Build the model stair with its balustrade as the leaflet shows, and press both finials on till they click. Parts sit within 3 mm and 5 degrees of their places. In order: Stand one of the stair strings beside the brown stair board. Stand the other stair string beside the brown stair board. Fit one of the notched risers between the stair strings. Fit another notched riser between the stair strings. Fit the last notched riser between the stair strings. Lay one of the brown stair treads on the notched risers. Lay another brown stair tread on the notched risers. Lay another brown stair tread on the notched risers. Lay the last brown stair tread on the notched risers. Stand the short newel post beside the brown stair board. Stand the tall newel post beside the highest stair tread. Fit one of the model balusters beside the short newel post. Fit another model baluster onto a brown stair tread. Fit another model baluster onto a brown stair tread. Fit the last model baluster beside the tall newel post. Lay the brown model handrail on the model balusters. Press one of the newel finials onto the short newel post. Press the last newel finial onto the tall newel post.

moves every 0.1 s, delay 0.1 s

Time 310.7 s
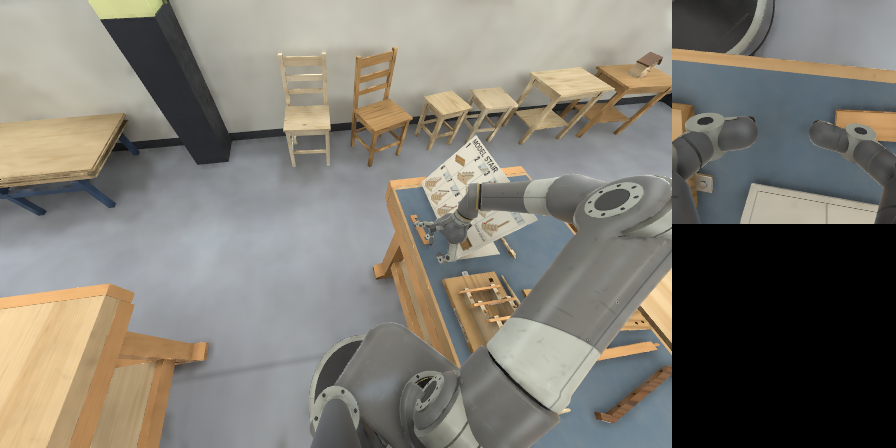C557 R599704352480597483481514597039t500468658i530625657m500530660r470625657e607567295

R499499505501494499500
R498499508502489498500
R498498511502484498500
R497497516503477498500
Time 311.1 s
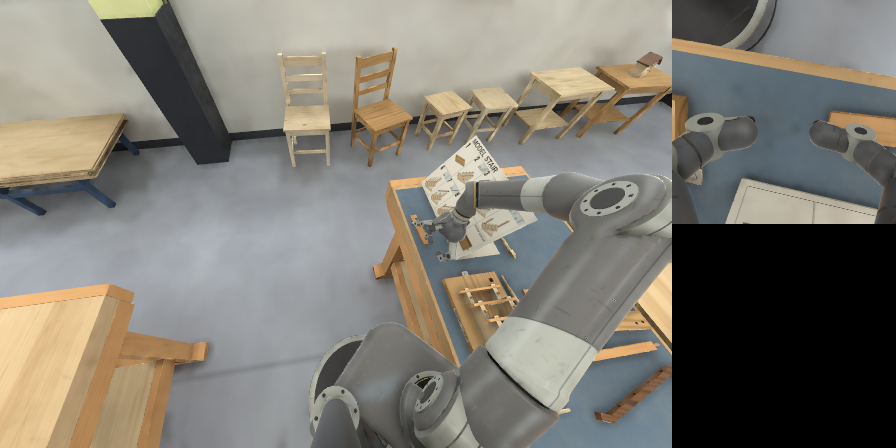C557 R598704355484597482468512594039t500468658i530625657m500530660r470625657e605567298

R498497520504472498500
R497496521505470498500
R497496521505469498500
R497497520505470498500
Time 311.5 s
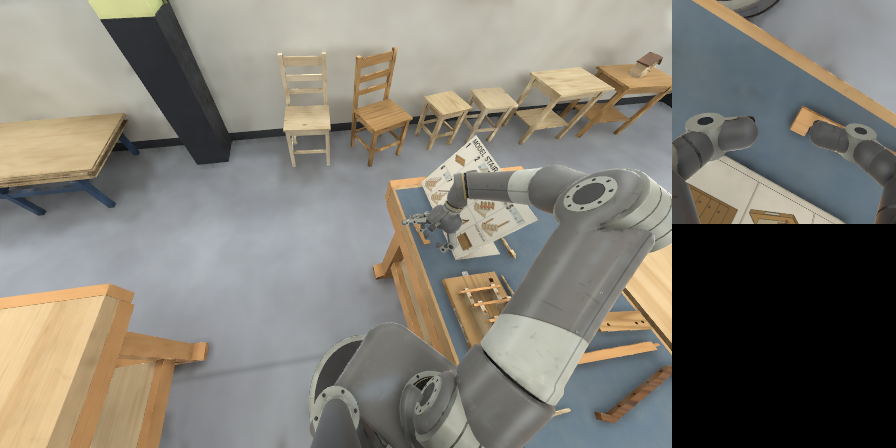C557 R597703363494599484432508573039t500468658i530625657m500530660r470625657e601569301

R497497520506471499500
R497497520506470500500
R498497520505469500500
R497497521505470501500e506507500
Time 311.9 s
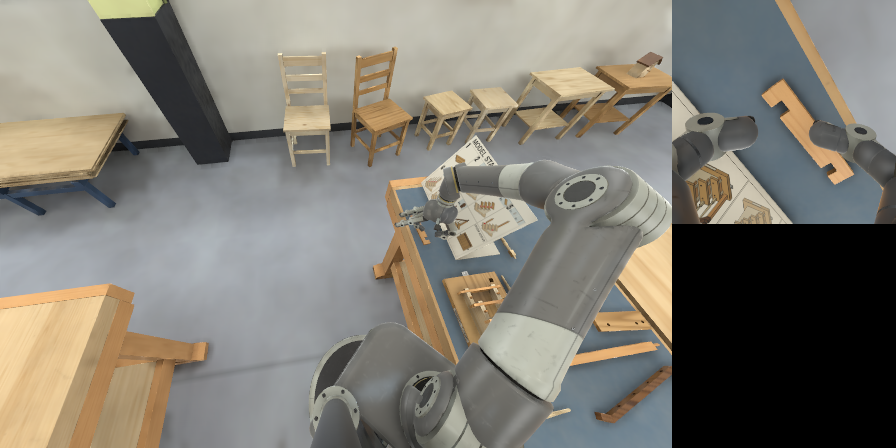C557 R596701373501600491406504534039t500468658i530625657m500530660r470625657e601570303

R498498521505471502500
R499501517505475502500
R499504513504481502500
R499507508502488501500
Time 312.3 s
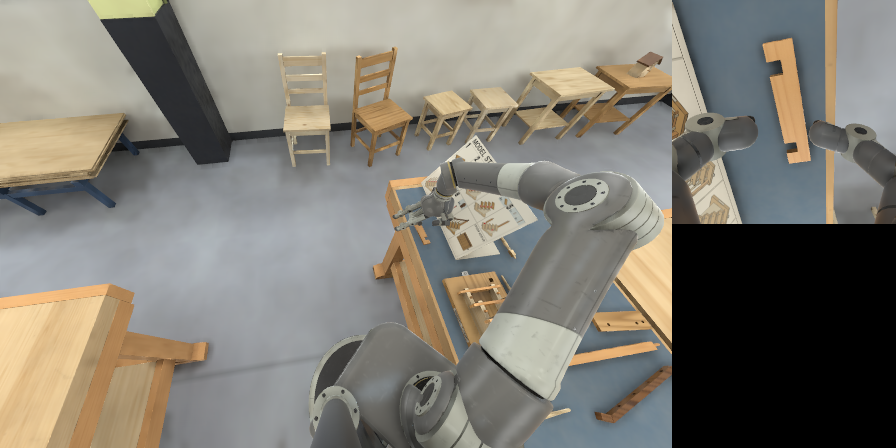C557 R595701381501600498400501494039t500468658i530625657m500530660r470625657e604574303

R500507505501493500500
R500506502501497500500
R499505500
R500503499
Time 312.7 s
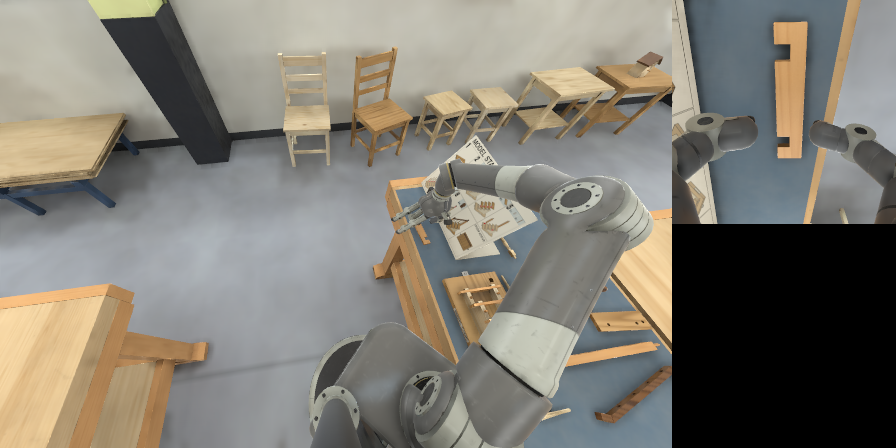C557 R595704383500600500401500484039t500468658i530625657m500530660r470625657e604577304

hold
hold
R499503500500499500500
R497506499500497500500
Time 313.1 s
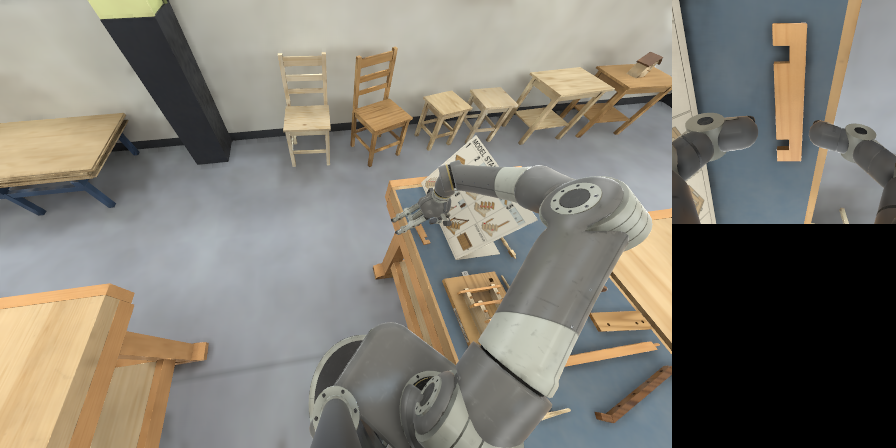C557 R595705383500600500401500483039t500468658i530625657m500530660r470625657e604577304

R495511499501496501500
R495514499501496501500
R498515499500497500500
R499515500
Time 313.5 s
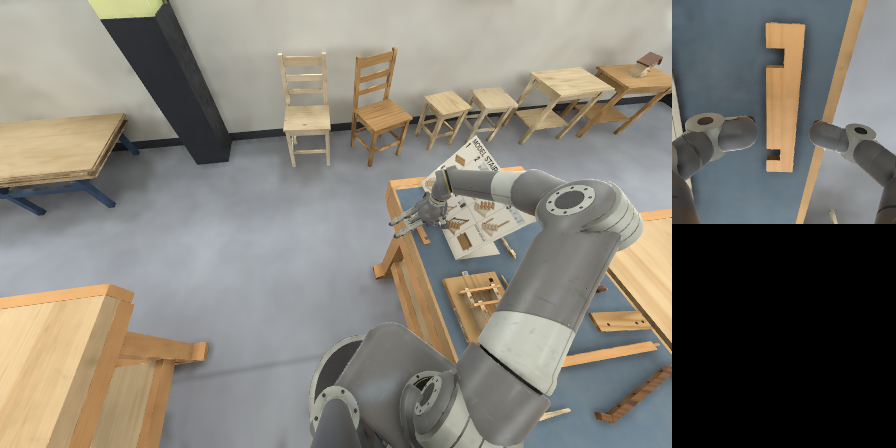C557 R593711383500600500402500478039t500468658i530625657m500530660r470625657e605580306

R499513500
R500511500
R501507500
R500504500
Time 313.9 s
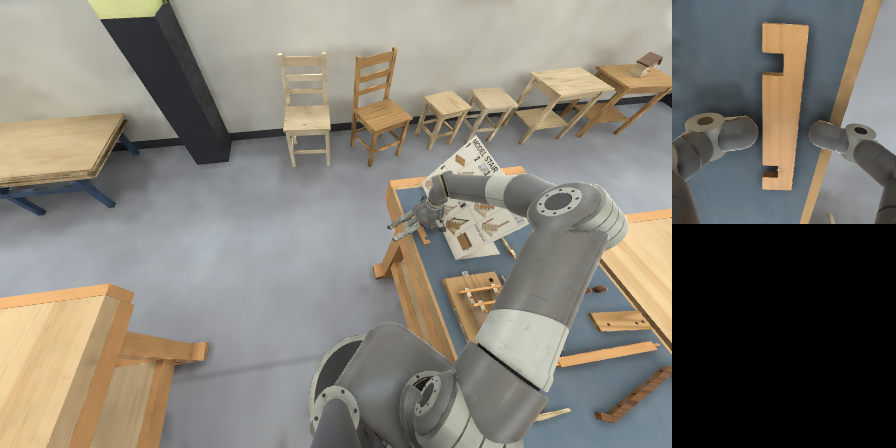C557 R593716383500600500403500478039t500468658i530625657m500530660r470625657e605583307

hold
Rm500501500
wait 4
Rm500501501
hold
Rt500505500m500496500
Rm500495500
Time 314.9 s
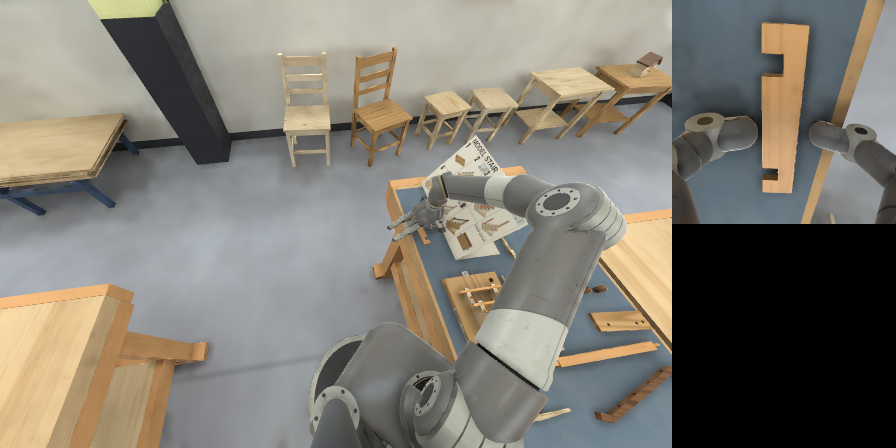C557 R593716383500600500403500478039t500468658i530625657m500530660r470625657e605584308

R501501500t500505500
Rt500504500m500495500
Rm500495500
hold
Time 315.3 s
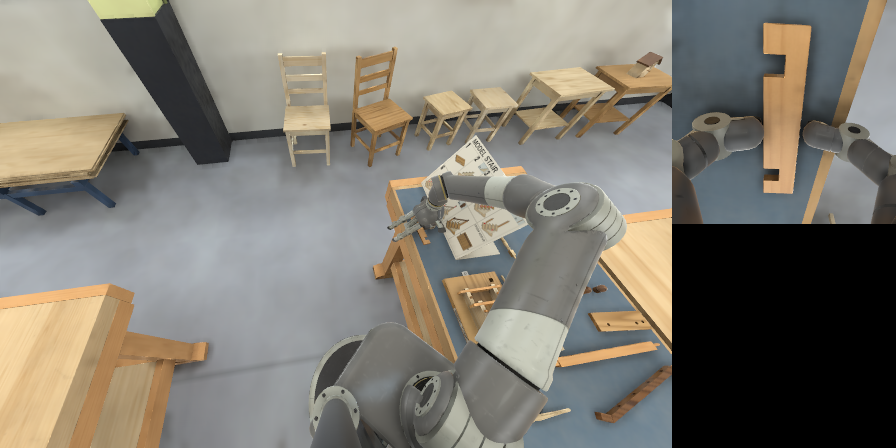C557 R593716383500600500402500478027t500473658i530625657m500523660r470625657e605584308

Rt500503500m500495500
Rt500499500m500500501
Rt500500499i500498502m500498499r500498502
Rt500501499i500493506m500496498r500493506
Rr500493506
R500500500t500503499i500493506m500495498r500492506
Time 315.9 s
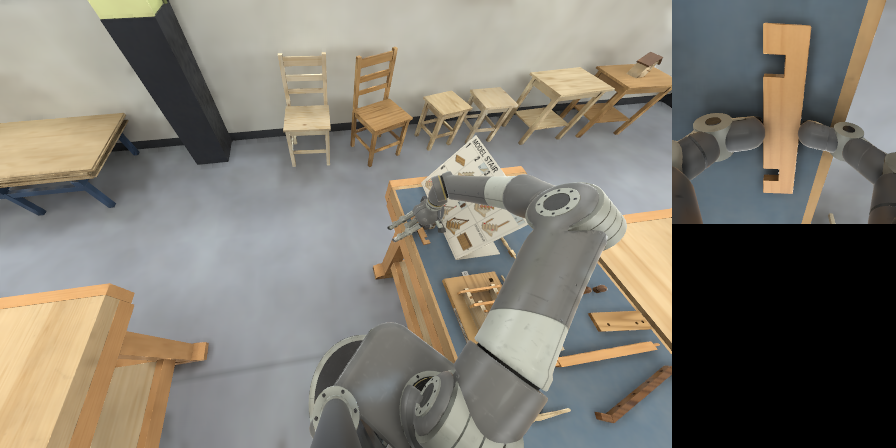C557 R593716383500600500402500478024t500473657i530621660m500521659r470621660e605584308

Ri500492506m500496499r500492506
Ri500493505r500492506
Rt500504499i500496503m500496499r500492505
R500498500i500496503r500493504
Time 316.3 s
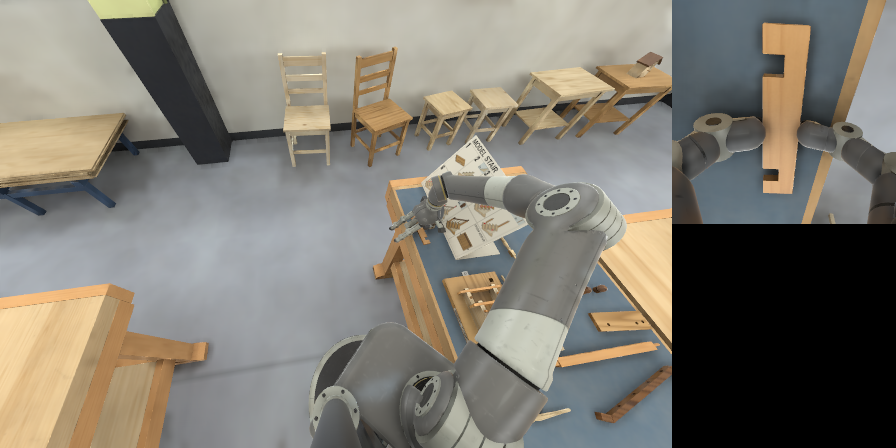C557 R593716383500600500402500478023t500473657i530612667m500520660r470612667e605584308

R500496500i500496503r500495503
R500493500i500497502m500495498r500496502
R500492499
R500492500t500504499i500499500m500494498r500496502
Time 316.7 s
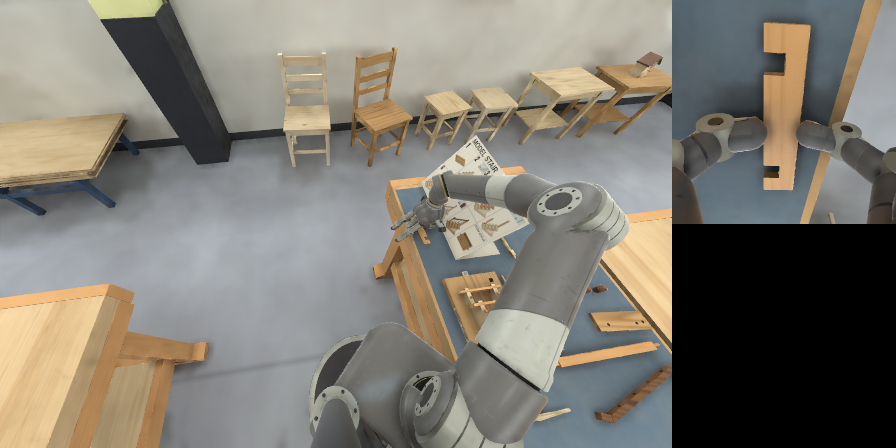C557 R593714383500600500402500478021t500475657i530609669m500520660r470605671e605582307

R500493500i500497502r500494503
R501491499500501500500i500495503r500493504
R503488497499504500500i500494504r500494503
R505484493498508501500
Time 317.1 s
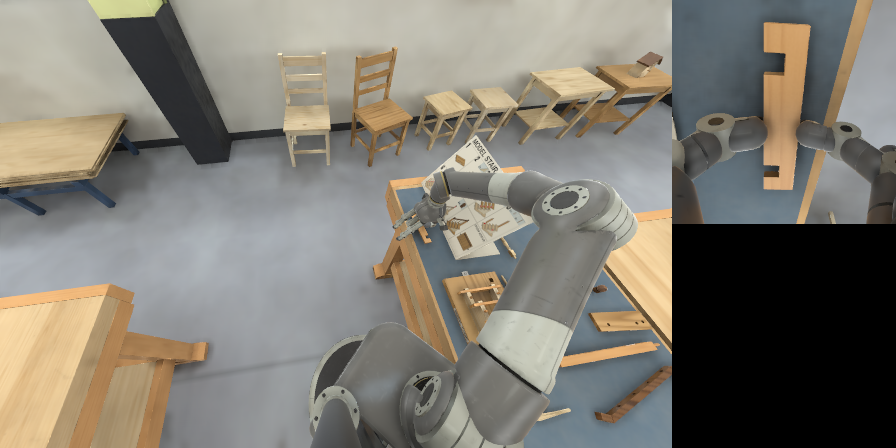C557 R593710382500600500402500479021t500475658i530606671m500519660r470599674e604579305

R507482489497512501500r500497501
R511481485496516501500
R514482481495521502500
R515483479495524502500
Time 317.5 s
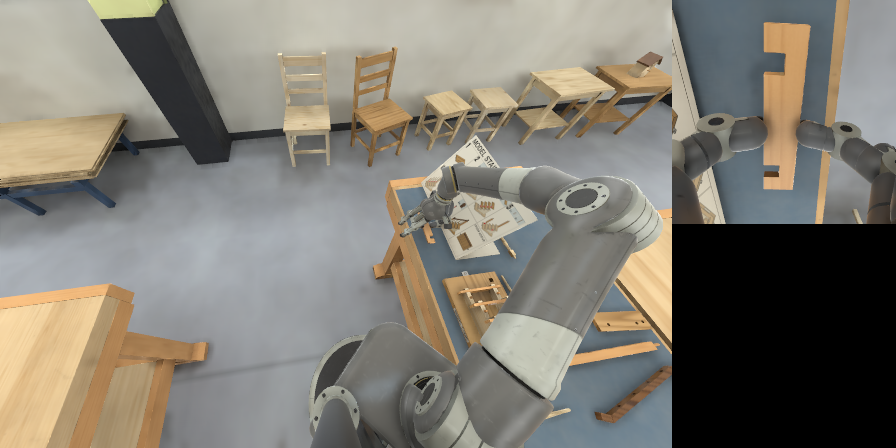C557 R597702377498600496400498501021t500475658i530602674m500519660r470595676e606572300

R515483477494524501500
R513483478493524501500
R512484480494523502500
R511484480494522501500
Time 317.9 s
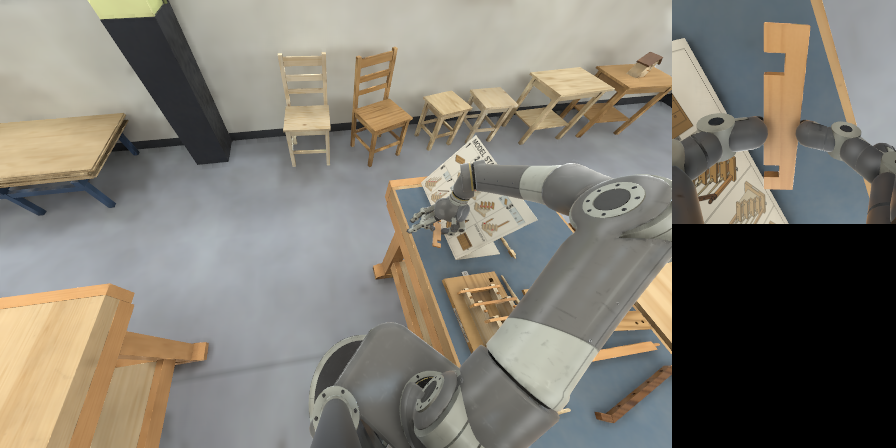C557 R603695367493599489407497538021t500475658i530602674m500519660r470595676e607566295

R511483478493523501500
R511482478493524501500
R510482478493525501500
R510481479492525501500e502490487
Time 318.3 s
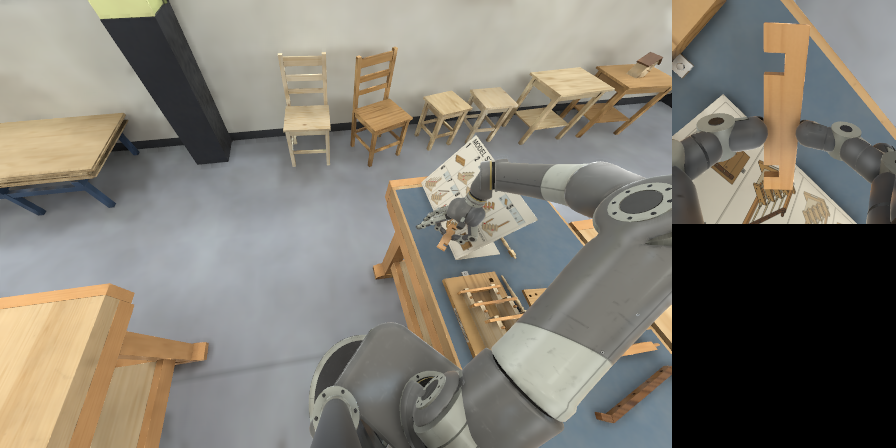C557 R608687357486598484427501568021t500475658i530602674m500519660r470595676e607560289

R509481479492524501500e502491487
R508481479492524501500
R507481478491524501500
R506480480491524501500
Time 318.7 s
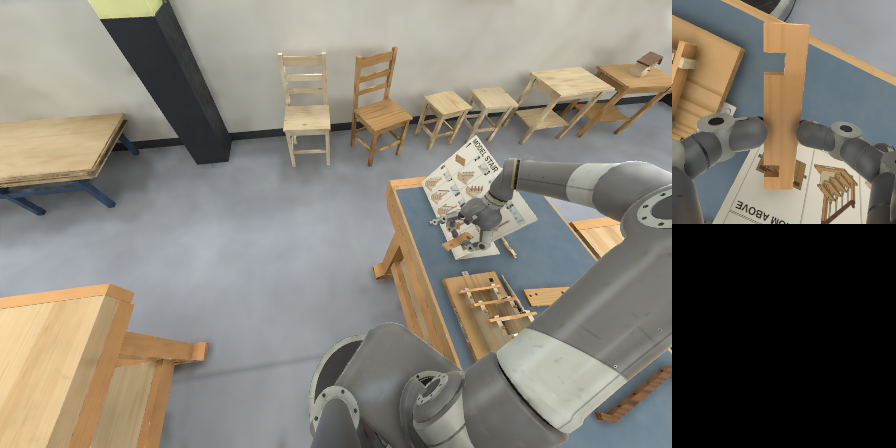C557 R612678348478595479458510590021t500475658i530602674m500519660r470595676e607555283

R507480480491524500500
R506481480491523500500
R505483481491523501500
R504485482490524501500
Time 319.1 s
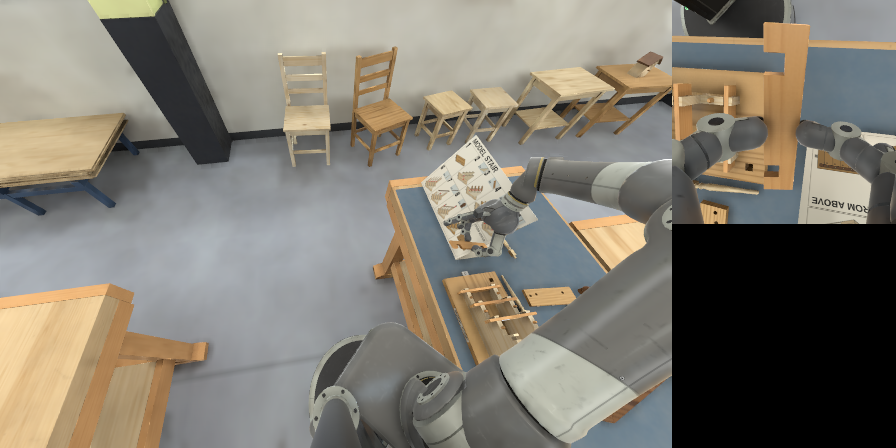C557 R614669339470593477493522597021t500475658i530602674m500519660r470595676e605550278

R504487482490524501500
R504489482490523501500
R503490482490523501500
R503491483490523501500
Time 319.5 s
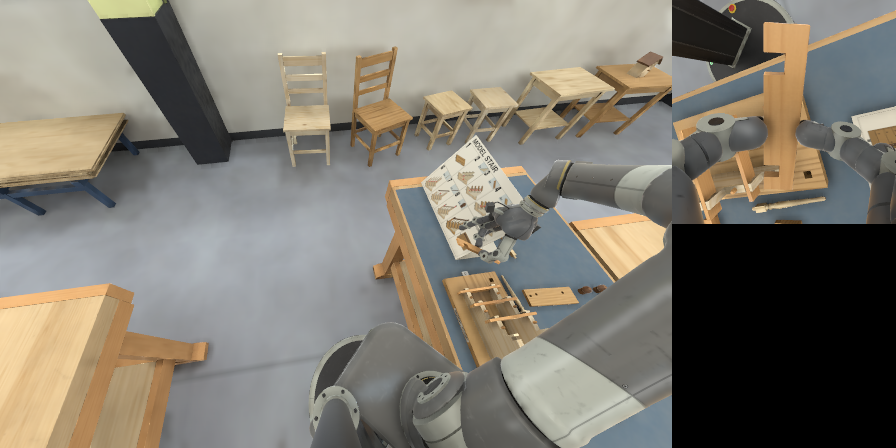C557 R616664331460589476528536589021t500475658i530602674m500519660r470595676e604547274

R503492484489522501500
R502492484489522501500
R501493485489523501500
R501492485489523502500
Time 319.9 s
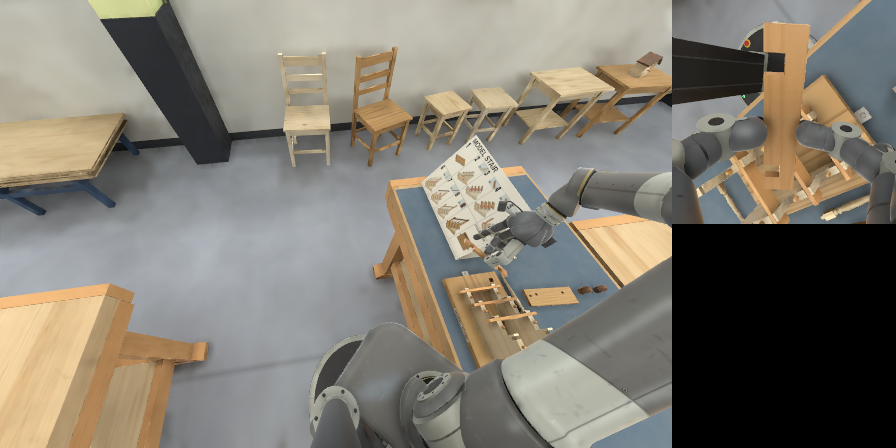C557 R616660323451585478555549567021t500475658i530602674m500519660r470595676e604545272

R502491486489522502500
R502491487489521502500
R500492488489520502500
R500492488489520502500
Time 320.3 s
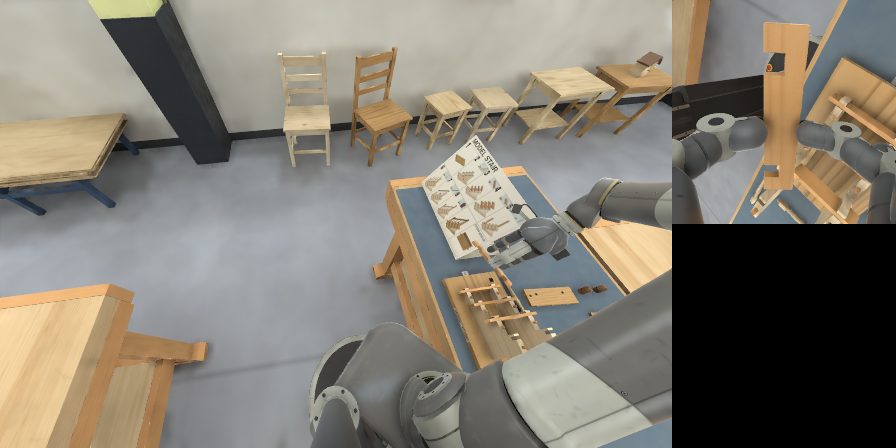C557 R617656318442580483572560535021t500475658i530602674m500519660r470595676e603543269

R501491489488521503500
R502491489488521503500
R501491489488521504500
R501490489487521504500
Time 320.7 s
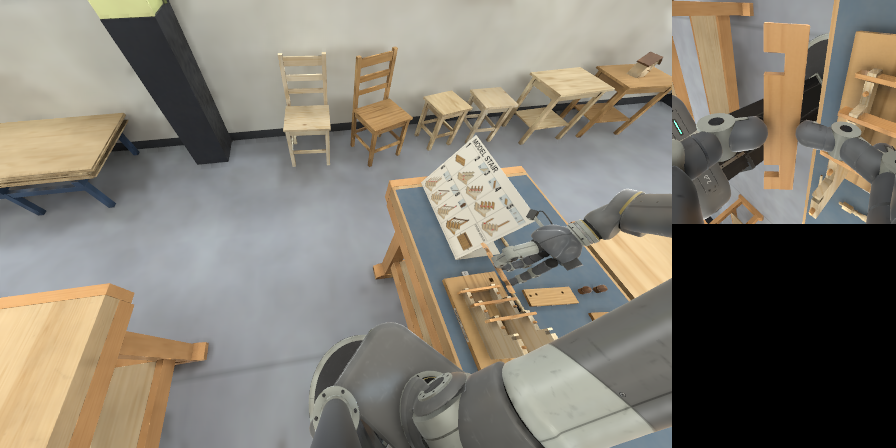C557 R617652313435575489575566499021t500475658i530602674m500519660r470595676e603542267

R501490490487520504500
R501490491487520505500
R501489491487521505500e502497492
R501489492487521505500
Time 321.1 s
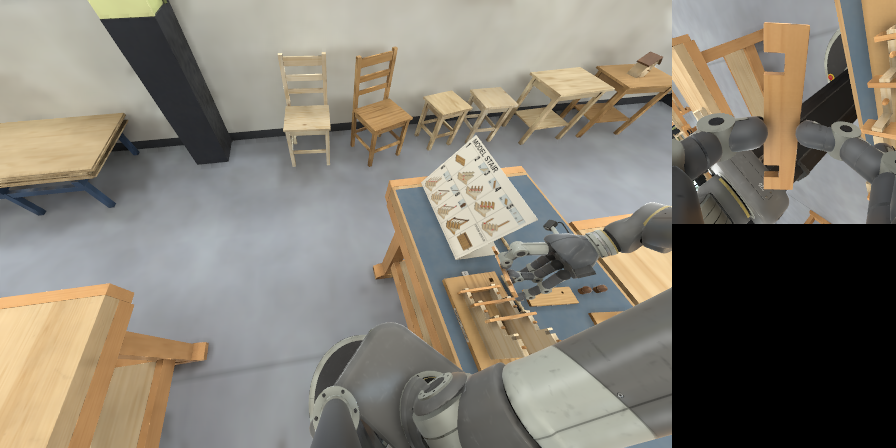C557 R617647309427569497565567463021t500475658i530602674m500519660r470595676e603541264

R502489491487521506500
R502488492486521507500
R503488493486521507500
R503488493486521508500
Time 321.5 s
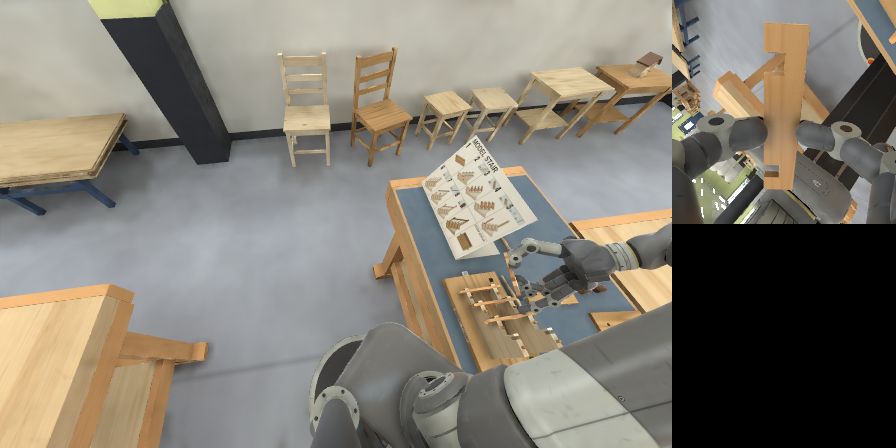C557 R618642305422562508541560431021t500475658i530602674m500519660r470595676e602540262

R503488493486520508500
R504488494486520509500
R504487494486520509500
R505487494486520510500
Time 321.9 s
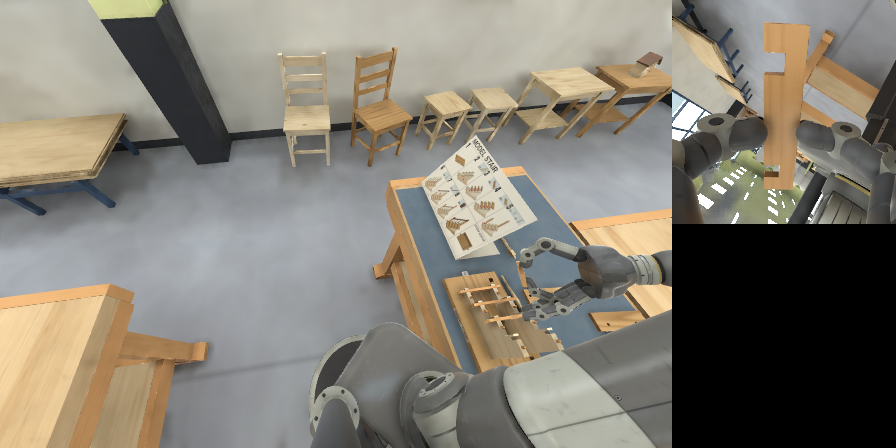C557 R619637303419555521508546411021t500475658i530602674m500519660r470595676e601538260

R505487494486520511500
R506487495487519511500
R506487495487518511500
R506487495487518512500
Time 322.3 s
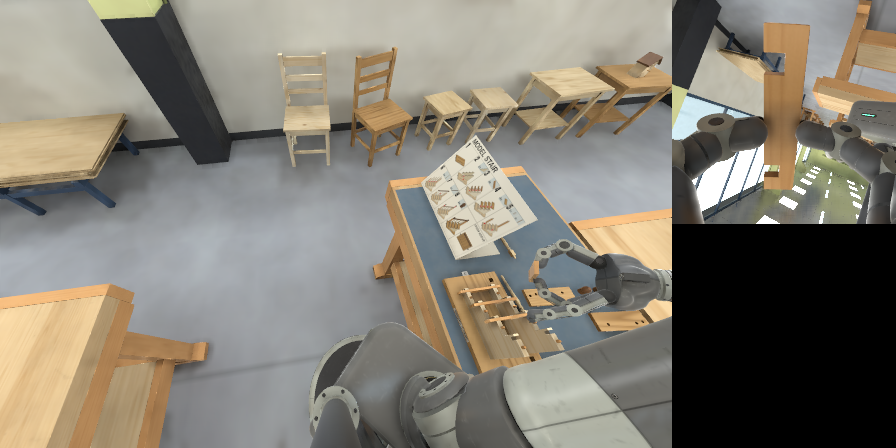C557 R622631300419548534474524406021t500475658i530602674m500519660r470595676e601537258

R507487495488518513500
R508487494489518513500
R509488495489516513500
R509490495489516513500
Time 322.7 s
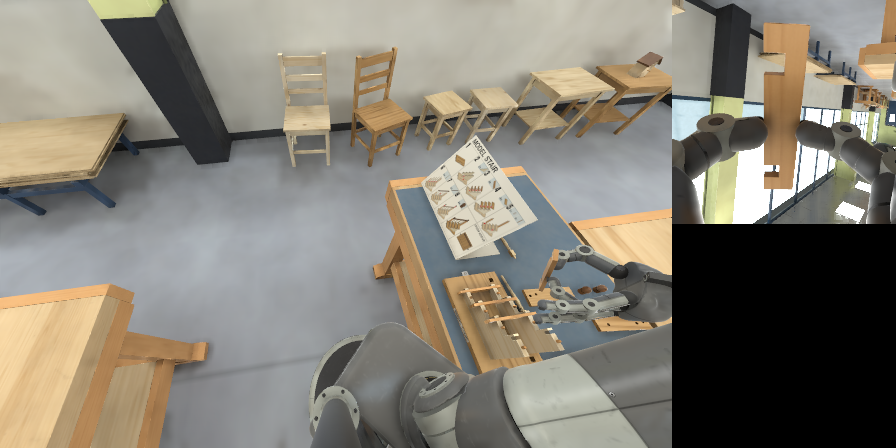C557 R625625298423541548447499415021t500475658i530602674m500519660r470595676e601537257

R509492495490516514500
R509493494490516515500
R511495494490517515500
R512497494490517516500
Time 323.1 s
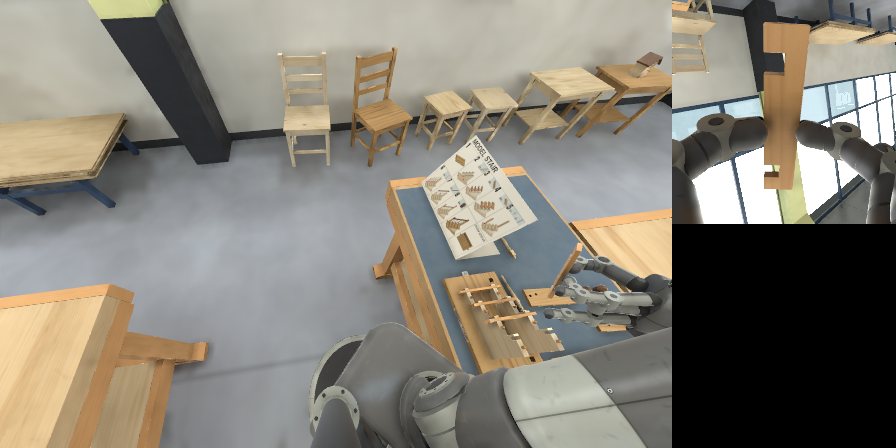C557 R630621296428533561430472434021t500475658i530602674m500519660r470595676e601537256

R511500493491516517500
R512501492492515517500
R513502492492515517500
R514502491493515518500e510506496
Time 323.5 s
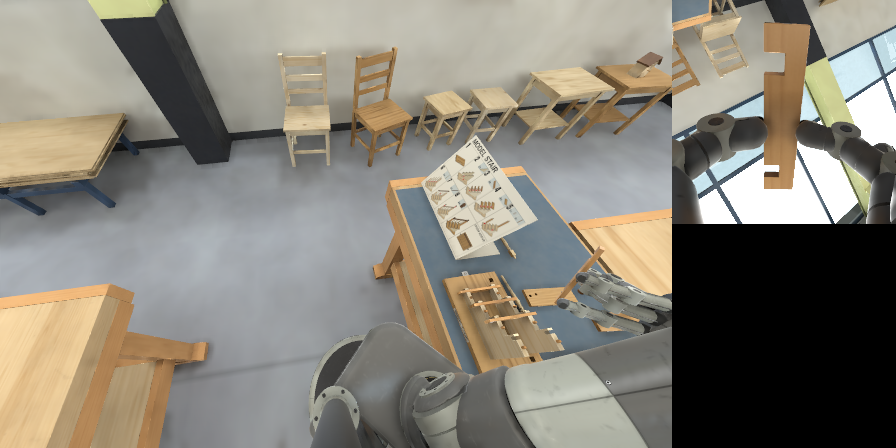C557 R635620293438525574428446457021t500475658i530602674m500519660r470595676e605540257

R514502491494515519500e510504489
R516502489494515519500e510503485
R516502488494515520500e509503485
R516502487495515520500e509504487
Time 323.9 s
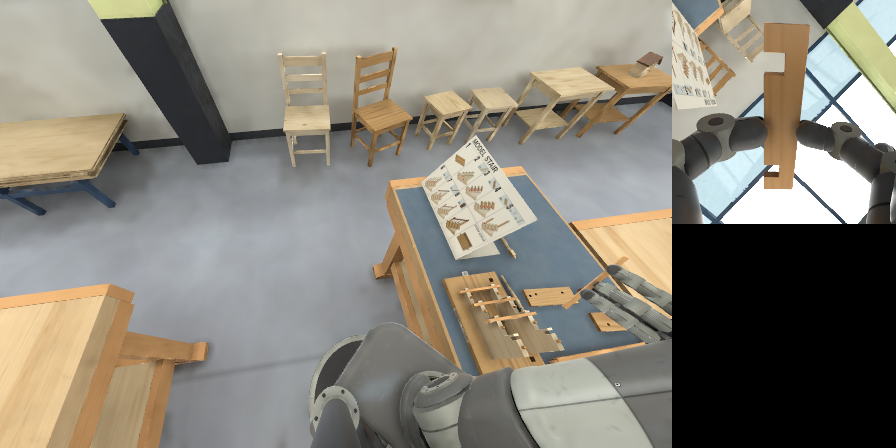C557 R642621289450517585440423480021t500475658i530602674m500519660r470595676e609541251

R516502487496515521500e509504487
R517502485497515521500e509504485
R517502484498514521500e508504483
R513501487499511516500e505503486
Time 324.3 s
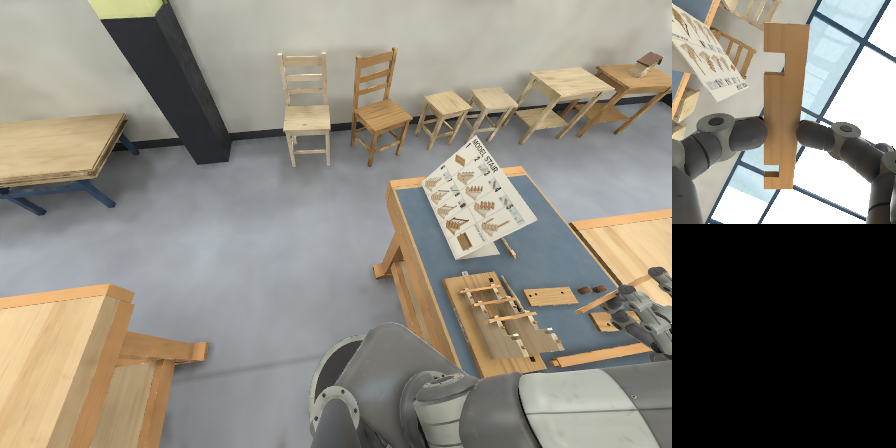C557 R650622283466508594466406496021t500475658i530602674m500519660r470595676e613543244

R506501494500505507500e502501493
hold
hold
hold
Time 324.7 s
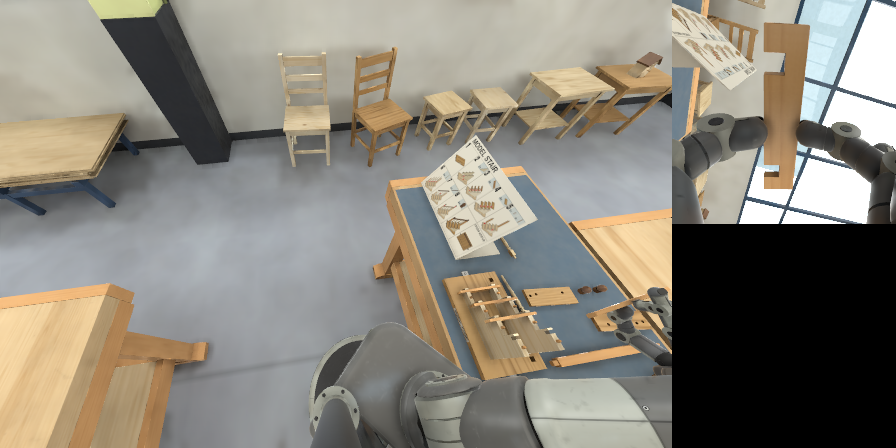C557 R653622281472505596476403498021t500475658i530602674m500519660r470595676e614544242

R505502492500505508500
R510506484500510516500
R507512480500510515500e511508488
R501518480501507511500e511509482
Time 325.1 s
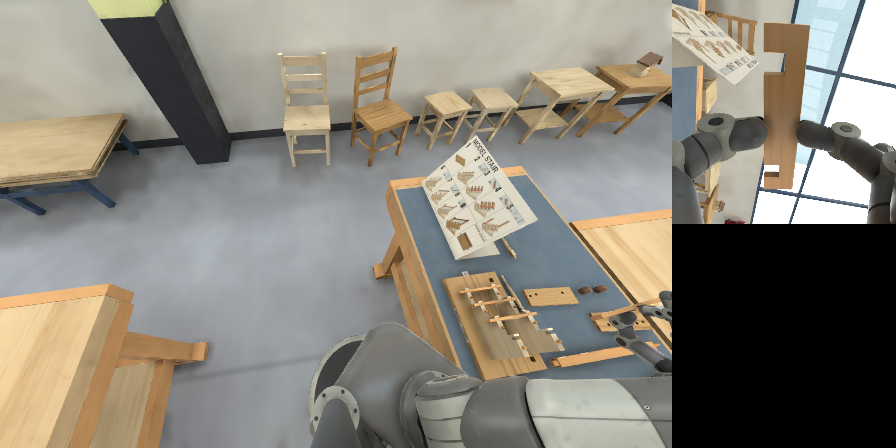C557 R656624276481502598491400500021t500475658i530602674m500519660r470595676e617546240

R494524480501504507500e514513481
R489529481500502504500e516515483
R486531482
R485532482
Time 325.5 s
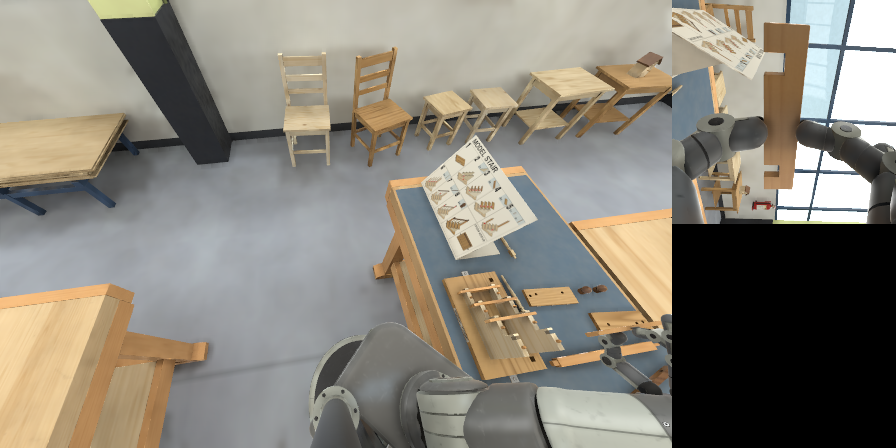C557 R653636268487499599500400499021t500475658i530602674m500519660r470595676e624553232

R485533481
R484535481
R484534484
R485531489
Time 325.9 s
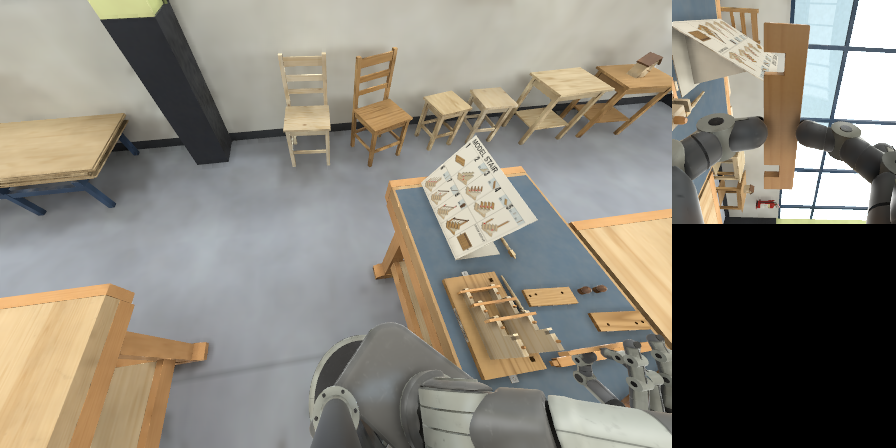C557 R646651260487499599500400499021t500475658i530602674m500519660r470595676e631563224

R487528497
R490524505
R493518511
R496512513
